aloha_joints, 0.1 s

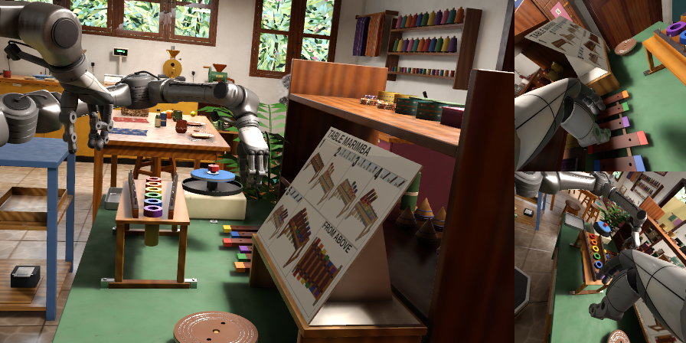R joints 113 51 -74 109 129 -56 -14, 504 58 336, -1 -1 -100, -8 100 -1, 50, tips 13 18 134, 25 84 135, 7 84 135, -11 44 71. L joints 63 95 -56 89 119 -61 -31, 614 553 200, 0 0 -100, -80 60 0, 39, tips 14 -24 134, 25 -79 135, 6 -79 135, -11 -44 71. Torso joints 602. Base. Camera 1225 -682 521, -42 88 -21, 89 44 9
[1.093, 1.657, -0.980, 1.546, 2.079, -1.068, -0.533, 0.37, 0.014, -0.024, 0.134, 0.025, -0.079, 0.135, 0.006, -0.079, 0.135, -0.011, -0.044, 0.071, 1.967, 0.884, -1.296, 1.902, 2.249, -0.976, -0.239, 0.48, 0.013, 0.018, 0.134, 0.025, 0.084, 0.135, 0.007, 0.084, 0.135, -0.011, 0.044, 0.071, 0.602, 0.000, 0.000, 0.000]

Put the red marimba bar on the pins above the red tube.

[1.032, 1.566, -0.966, 1.397, 2.123, -1.096, -0.749, 0.42, 0.014, -0.021, 0.135, 0.025, -0.080, 0.136, 0.006, -0.081, 0.135, -0.011, -0.044, 0.071, 1.966, 0.883, -1.296, 1.902, 2.250, -0.977, -0.239, 0.48, 0.013, 0.017, 0.134, 0.025, 0.085, 0.135, 0.007, 0.084, 0.135, -0.011, 0.043, 0.071, 0.602, 0.000, 0.000, 0.000]
